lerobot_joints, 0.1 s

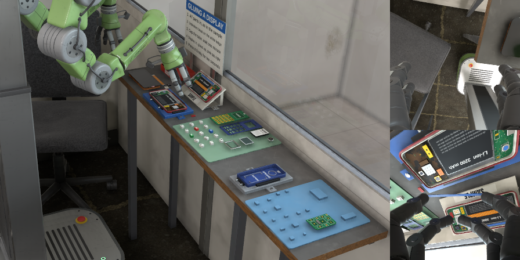R joints -25 -26 52 89 122 118 93, 473 -99 79, 39 -16 -90, 38 92 0, 78, tips 19 -47 146, 18 48 147, -18 12 142, -18 -11 141. L joints 23 -38 65 88 64 -153 138, 352 314 78, 0 0 -100, 12 -99 0, 126, tips 18 74 147, 18 -74 147, -18 -74 147, -18 74 147. Torso joints 736. Base. Camera -406 -1742 961, 43 76 -49, 88 -47 5
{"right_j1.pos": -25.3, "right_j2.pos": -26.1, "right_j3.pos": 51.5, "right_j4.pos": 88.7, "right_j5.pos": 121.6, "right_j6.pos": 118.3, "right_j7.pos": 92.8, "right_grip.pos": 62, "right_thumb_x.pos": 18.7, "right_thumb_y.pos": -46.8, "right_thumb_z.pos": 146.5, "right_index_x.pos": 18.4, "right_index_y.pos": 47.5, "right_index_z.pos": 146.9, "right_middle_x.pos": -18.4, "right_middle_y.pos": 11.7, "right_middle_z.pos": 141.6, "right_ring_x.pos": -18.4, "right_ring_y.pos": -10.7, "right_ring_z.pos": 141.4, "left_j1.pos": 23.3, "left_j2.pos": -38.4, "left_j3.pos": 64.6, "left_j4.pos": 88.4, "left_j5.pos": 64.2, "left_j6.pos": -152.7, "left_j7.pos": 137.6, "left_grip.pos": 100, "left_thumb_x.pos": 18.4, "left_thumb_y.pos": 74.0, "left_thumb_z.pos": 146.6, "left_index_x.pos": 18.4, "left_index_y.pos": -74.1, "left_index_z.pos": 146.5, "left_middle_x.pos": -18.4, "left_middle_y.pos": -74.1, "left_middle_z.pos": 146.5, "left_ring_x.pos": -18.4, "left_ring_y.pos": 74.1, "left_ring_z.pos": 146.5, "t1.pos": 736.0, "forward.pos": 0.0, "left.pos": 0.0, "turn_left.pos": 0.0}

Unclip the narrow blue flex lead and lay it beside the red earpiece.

{"right_j1.pos": -24.4, "right_j2.pos": -24.1, "right_j3.pos": 51.7, "right_j4.pos": 86.4, "right_j5.pos": 116.9, "right_j6.pos": 122.3, "right_j7.pos": 98.0, "right_grip.pos": 50, "right_thumb_x.pos": 18.7, "right_thumb_y.pos": -27.2, "right_thumb_z.pos": 144.4, "right_index_x.pos": 18.4, "right_index_y.pos": 18.1, "right_index_z.pos": 142.3, "right_middle_x.pos": -18.4, "right_middle_y.pos": 15.3, "right_middle_z.pos": 142.3, "right_ring_x.pos": -18.4, "right_ring_y.pos": -14.3, "right_ring_z.pos": 141.8, "left_j1.pos": 23.3, "left_j2.pos": -38.3, "left_j3.pos": 64.6, "left_j4.pos": 88.4, "left_j5.pos": 64.2, "left_j6.pos": -152.7, "left_j7.pos": 137.6, "left_grip.pos": 100, "left_thumb_x.pos": 18.4, "left_thumb_y.pos": 74.0, "left_thumb_z.pos": 146.6, "left_index_x.pos": 18.4, "left_index_y.pos": -74.1, "left_index_z.pos": 146.5, "left_middle_x.pos": -18.4, "left_middle_y.pos": -74.1, "left_middle_z.pos": 146.5, "left_ring_x.pos": -18.4, "left_ring_y.pos": 74.1, "left_ring_z.pos": 146.5, "t1.pos": 736.0, "forward.pos": 0.0, "left.pos": 0.0, "turn_left.pos": 0.0}
